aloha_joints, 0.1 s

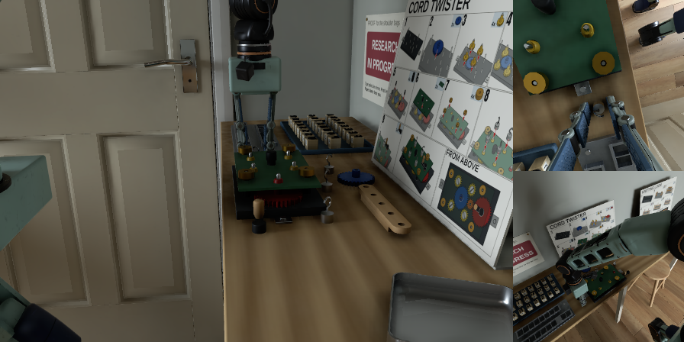R joints -27 31 4 99 -2 51 123, 463 258 24, -1 1 -100, -100 1 1, 30. Torso joints 282. Base. Camera 401 -610 261, 7 95 -30, 100 -8 -2
[-0.474, 0.534, 0.076, 1.727, -0.036, 0.883, 2.143, 0.22, 0.282, 0.000, 0.000, 0.000]

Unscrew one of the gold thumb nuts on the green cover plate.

[-0.474, 0.510, 0.075, 1.717, -0.033, 0.917, 2.141, 0.22, 0.282, 0.000, 0.000, 0.000]
